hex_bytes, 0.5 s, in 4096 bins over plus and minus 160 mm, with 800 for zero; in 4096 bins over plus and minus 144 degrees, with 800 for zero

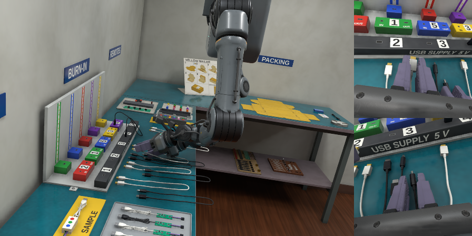R -28 595 1349, -86 50 8, 9 0 100, 20. L -75 537 1260, -84 50 23, 26 0 97, 15. Base. Camera 605, 4 30 95, 99 -14 0

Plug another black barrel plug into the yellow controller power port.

800800800800800800FFF800800800800800800FFF800800800
